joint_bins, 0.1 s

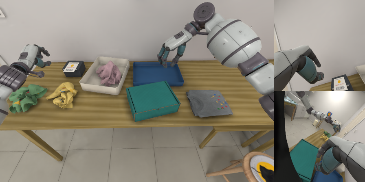R joints 85 40 -43 79 101 -94 -64, 768 -219 1042, -1 9 -100, -13 99 9, 20, tips 22 37 153, 30 78 155, 6 78 154. L joints 48 52 -20 100 7 -29 56, 877 436 1040, 74 -6 -67, -67 -12 -73, 11, tips 22 -36 153, 23 -80 155, 8 -54 93. Torso joints 473. Base. Head -5 46. Camera 201 -5 1435, 70 -6 -72, -8 -100 0

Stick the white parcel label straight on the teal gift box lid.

128 128 128 128 128 128 128 43 128 128 128 128 128 128 128 128 128 128 128 128 128 128 128 128 25 128 128 128 128 128 128 128 128 128 128 130 133 126 128 128
